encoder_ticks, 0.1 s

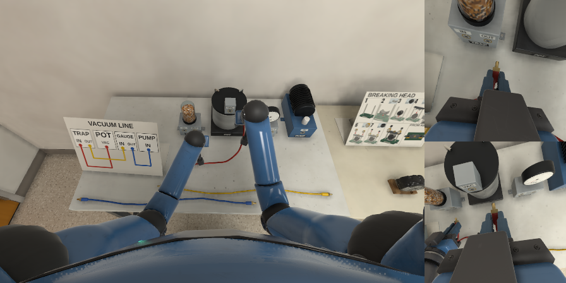R joints -10 11 111 -7 -93 12, 578 -152 242, 49 -3 -87, -6 -100 0, 14. L joints -23 10 84 -11 -67 22, 576 42 92, 49 -3 -87, -5 -100 0, 14. Torso joints 838. Base. Camera 98 -2 897, 51 -2 -86, -3 -100 0
1931,2171,3308,1972,992,2183,14,1782,2167,2998,1926,1290,2301,14,838,0,0,2048

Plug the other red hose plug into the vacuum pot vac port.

1925,2175,3297,1971,998,2186,0,1790,2166,2997,1930,1295,2293,0,838,0,0,2048
